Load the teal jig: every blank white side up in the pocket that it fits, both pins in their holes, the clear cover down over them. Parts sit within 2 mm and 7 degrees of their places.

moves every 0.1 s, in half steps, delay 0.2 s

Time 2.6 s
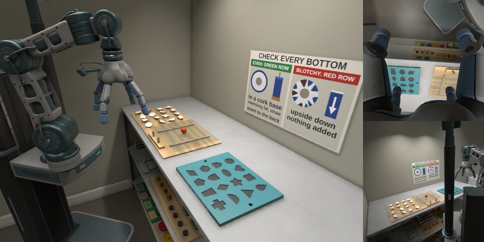C523 R447561417500600500524500597160t500407658i593500658m500593658r407500658e378517412

B504500510
B510500522
B515500535
R504502502 B520501547
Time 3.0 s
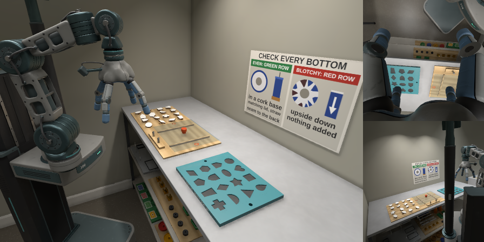C523 R451561420500600500520500598160t500407658i593500658m500593658r407500658e381517412

B524501557
B527502564
R501500502 B530502569
B532502574
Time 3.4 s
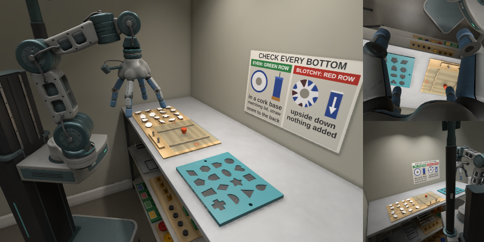C523 R463561434500600500506500600160t500407658i593500658m500593658r407500658e397517416

B533502576
B534503577
B533503575
B531502570
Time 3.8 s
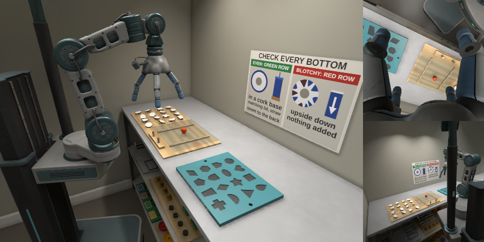C523 R478561459500600500483500598160t500407658i593500658m500593658r407500658e418517426

B528502563
B525502556
B521501547
B516501536
